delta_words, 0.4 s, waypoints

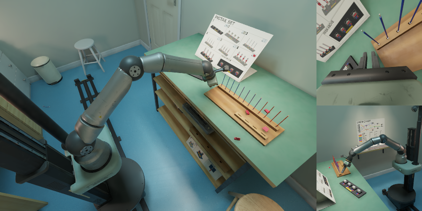R 301 638 702, 49 76 42, 11 43 -90, 12. Base. Camera 697, -6 77 64, 100 8 0

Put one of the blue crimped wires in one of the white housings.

R right 13 down 1 near 22 tipnear 9 ccw 17 tipright 17
